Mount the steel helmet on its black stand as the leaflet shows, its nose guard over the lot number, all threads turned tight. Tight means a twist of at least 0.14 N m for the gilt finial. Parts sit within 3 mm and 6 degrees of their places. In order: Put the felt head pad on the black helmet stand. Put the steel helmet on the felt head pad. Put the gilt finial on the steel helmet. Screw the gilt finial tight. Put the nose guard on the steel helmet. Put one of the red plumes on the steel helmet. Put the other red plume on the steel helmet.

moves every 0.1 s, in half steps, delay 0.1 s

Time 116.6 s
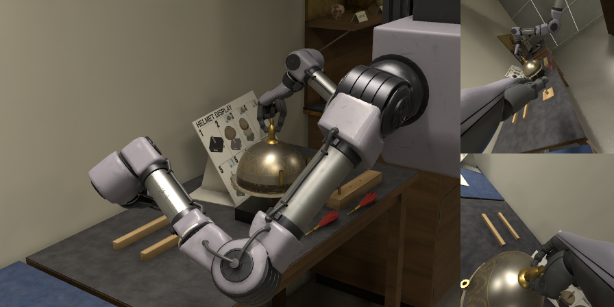C521 R522656725500600500404500529009t511529624i522561625m505545563r488542557l472540551e592641663 L458661569506598518462519409042t569412586i530360601m505351606r480359601l456381589e501640488

R500500500500508500500
R501500498500512500500
R500500500500512500500
R500500500500512500500t511528489r500501500
R500500500500514500500
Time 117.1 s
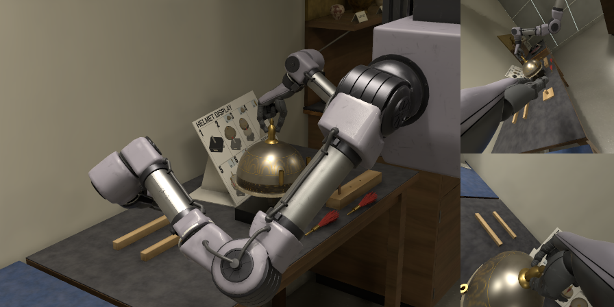C521 R522656725499600500407500537008t511529623i522561625m505545563r488542556l472540551e592642662 L458661569506598518462519409042t569412586i530360601m505351606r480359601l456381589e501640488

R500500500500512500500
R500500500500508500500
R502500501500506500500
R500500500500500500500t512528489
hold
